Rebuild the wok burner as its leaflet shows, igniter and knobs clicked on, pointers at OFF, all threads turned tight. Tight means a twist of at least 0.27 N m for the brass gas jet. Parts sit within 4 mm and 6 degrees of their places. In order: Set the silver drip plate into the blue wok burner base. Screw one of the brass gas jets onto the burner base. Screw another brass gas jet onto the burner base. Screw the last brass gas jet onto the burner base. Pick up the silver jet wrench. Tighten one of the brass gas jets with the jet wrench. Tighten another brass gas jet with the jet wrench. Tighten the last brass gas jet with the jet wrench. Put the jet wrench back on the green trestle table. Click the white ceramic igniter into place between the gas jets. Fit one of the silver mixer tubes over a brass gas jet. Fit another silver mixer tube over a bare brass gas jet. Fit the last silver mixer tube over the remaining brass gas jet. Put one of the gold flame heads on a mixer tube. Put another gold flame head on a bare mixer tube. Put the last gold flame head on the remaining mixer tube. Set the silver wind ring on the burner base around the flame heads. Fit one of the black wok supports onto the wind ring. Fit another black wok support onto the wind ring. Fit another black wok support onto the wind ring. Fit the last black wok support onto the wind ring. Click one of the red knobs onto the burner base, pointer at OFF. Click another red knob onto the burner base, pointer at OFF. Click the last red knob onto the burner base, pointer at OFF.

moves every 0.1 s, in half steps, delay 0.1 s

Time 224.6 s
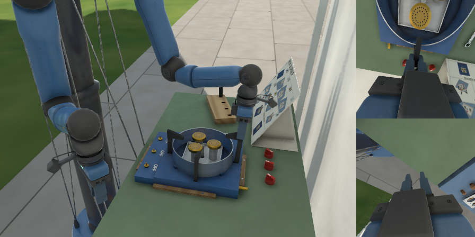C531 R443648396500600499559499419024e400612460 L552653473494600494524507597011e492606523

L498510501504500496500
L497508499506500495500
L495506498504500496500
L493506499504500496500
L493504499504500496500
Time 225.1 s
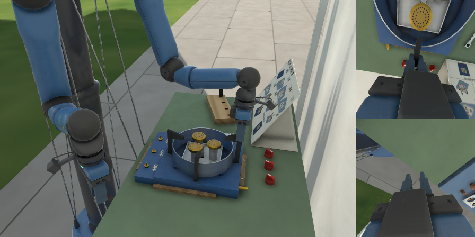C531 R443648396500600500559500419024e400612460 L551655472497600497524504597011e490607523

L493504499
L495506498504500496500
L494508496504500496500
L496506496504500498500
L496506497504500498500
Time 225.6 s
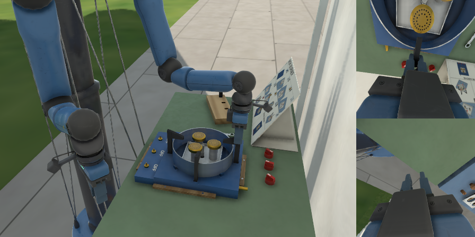C531 R443648396500600499559499419024e400612460 L550657471501600500524500597011e488608522

L497506499
L498504501
hold
hold
L498500501501500502512
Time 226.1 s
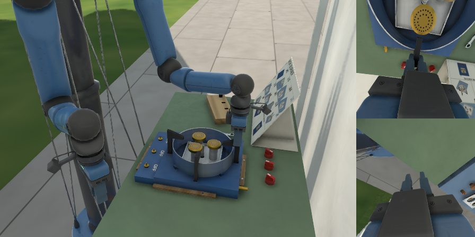C531 R443648396500600499559499419024e400612460 L550659471502600501524499597011e488608522

hold
hold
hold
hold
hold
L501474502500498500500
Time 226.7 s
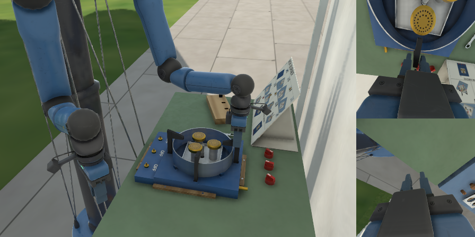C531 R443648396500600499559499419024e400612460 L549659471502600501524498597023e488607522

L501448506500494500516
L501446515500480500500
L498460528500462500500
L498478546500440500500
L499492561500420500500
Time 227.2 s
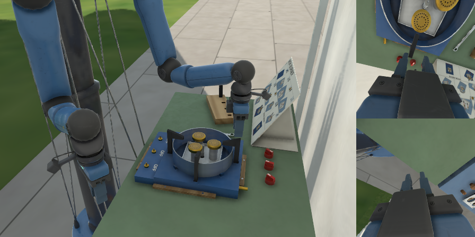C531 R443648396500600500559499419024e400612460 L549648475502600501502499600039e488608523

L499500570501406502500
L501502573501400502500
L500502576500398500500
L500502576500396500500
L500502576500396500500
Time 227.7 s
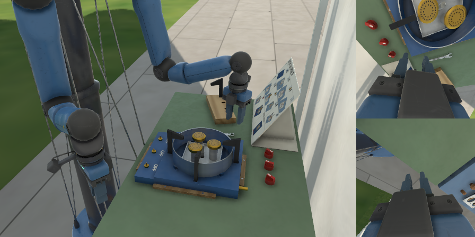C531 R443648396500600500559499419024e400612460 L549648498499600501415499553039e482611533

L500500576500396500500
L499500574500398500500
L501502573502398499500
L500502576502396499500
L502500575500398500500
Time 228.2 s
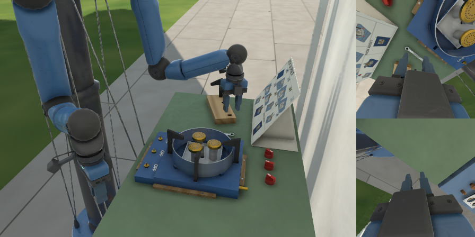C531 R443648396500600500559499419024e400612460 L550649519499600500410499457039e476612539

L499502574500398500500
L500500576502396499500
L502500575502396499500
L502502575500398500500
L500502576501398502500
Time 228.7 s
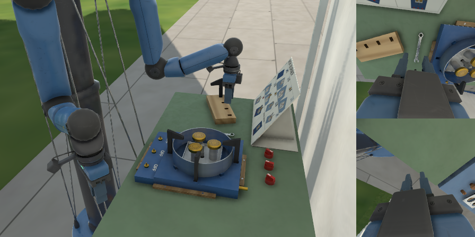C531 R443648396500600500559499419024e400612460 L550649540500600499487499401039e473612542

L499502574501396502500
L500500576501396502500
L500500576501398502500
L501500573501398502500
L502500575500396500500
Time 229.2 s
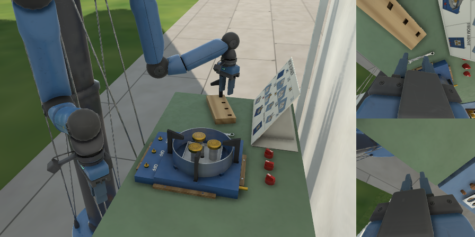C531 R443648396500600500559499419024e400612460 L550649559499600498569499428039e475612544

L502502575500396500500
L499502574500398500500
L500500576500398500500
L502500575500396500500
L502500575500396500500
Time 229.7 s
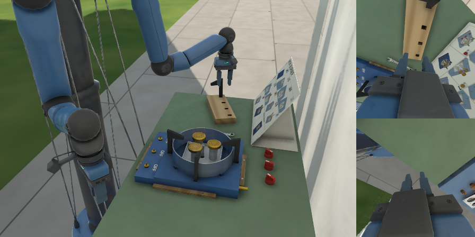C531 R443648396500600500559499419024e400612460 L550650582501600497595500530039e480611550

L502500575500398500500
L502500575499398498500
L502500575499398498500
L501500573502400499500
L500502567502408499500
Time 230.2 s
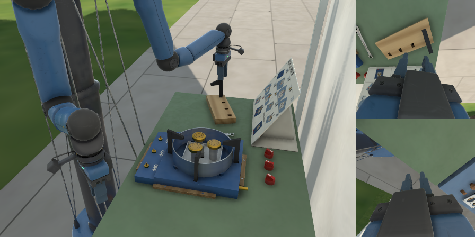C531 R443648396500600500559499419024e400612460 L551650603504600499528500596039e486609557

L501508551502430499500
L499512534500454500500
L500508518500478500500
L500504504502494499500
hold
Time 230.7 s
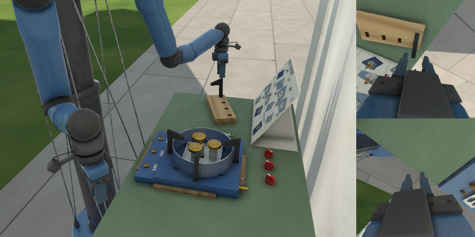C531 R443648396500600499559499419024e400612460 L551652611504600501490500599039e488608561

hold
hold
hold
L502510495498500501500
L502524490
L501534493
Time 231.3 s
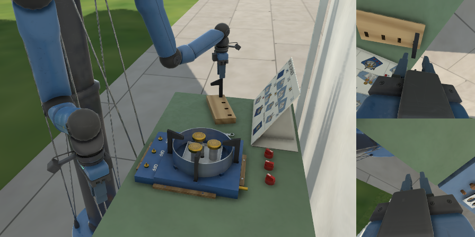C531 R443648396500600499559499419024e400612460 L551654610504600500490500599039e487608560

L500538496
L499526498
L500512500
L501504502
hold
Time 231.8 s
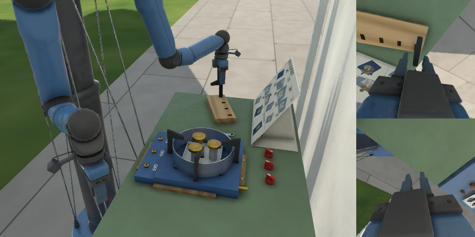C531 R443648396500600499559499419024e400612460 L551661610504600500490500599039e487608560

hold
L500500500500500500460
hold
hold
hold
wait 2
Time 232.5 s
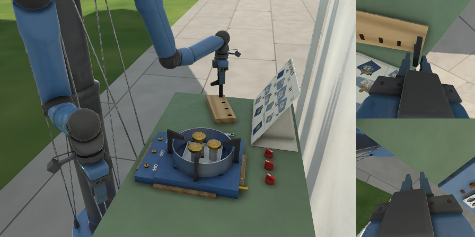C531 R443648396500600499559499419024e400612460 L551661610504600500490500599021e487608560

hold
hold
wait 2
L497476499
L497454499500502500500
L496452493500510500500
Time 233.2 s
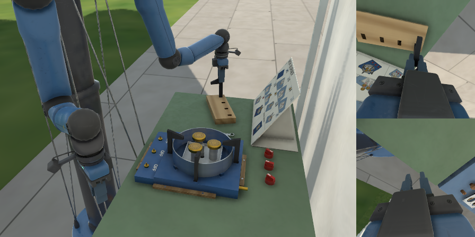C531 R443648396500600499559499419024e400612460 L551658610504600500490500600011e487608560

L495462482500524500500
L492476466501546502500
L488482454501566502500
L486488446499576503500
L487490444499582503500
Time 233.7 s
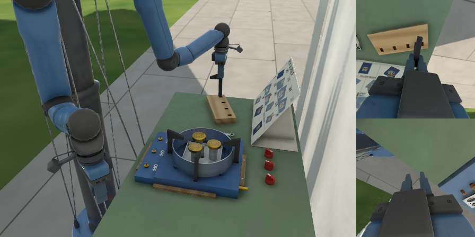C531 R443648396500600499559499419024e400612460 L549650601503600499531500595011e485609557

L488492441500584500500
L488494441500584500500
L486496442501584502500
L489494443501584502500
L491494442501584502500
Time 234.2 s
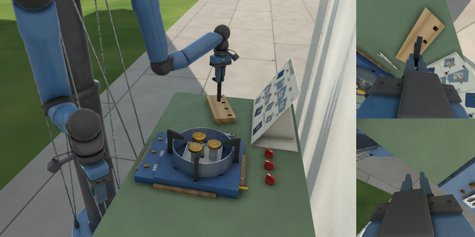C531 R443648396500600499559499419024e400612460 L546649584501600498594500535011e477612549

L489496443501584502500
L489496443500584500500
L491496442500584500500
L491496442500584500500
L491496442500584500500
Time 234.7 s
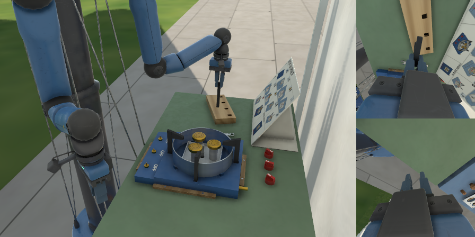C531 R443648396500600499559499419024e400612460 L543648567499600499590500456011e471613544

L489498443500582500500
L489496443502582499500
L487496444502584499500
L487496444502584499500
L487496444502584499500
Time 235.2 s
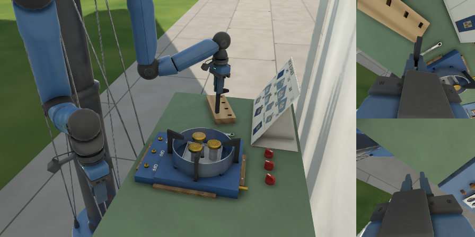C531 R443648396500600499559499419024e400612460 L540648553500600501538501407011e465613542

L487496444502584499500
L485496445502584499500
L485498445502584499500
L485498445501582497500
L481496445501582497500
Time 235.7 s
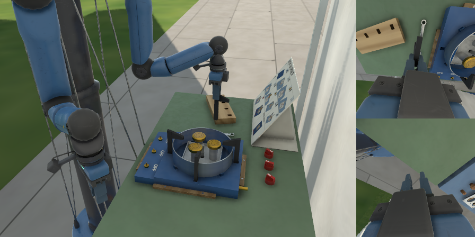C531 R443648396500600499559499419024e400612460 L537647537503600503458504409011e460613542

L479496446499584498500
L478498444499584498500
L477500445499584498500
L476502447499584498500
L473504451498580496500
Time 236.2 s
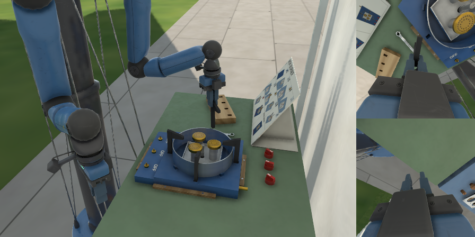C531 R443648396500600499559499419024e400612460 L531647522506600499405505468011e455612545

L472506454498576496500
L477508463497560499500
L484510477498540501500
L493506490500518500500
L498502496500504500500
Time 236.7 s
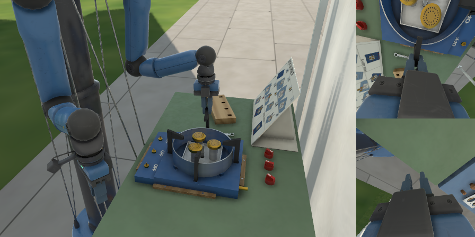C531 R443648396500600499559499419024e400612460 L525650512505600495403506523011e452612548

hold
hold
hold
L500502500
L500506500499500498500
L500508500
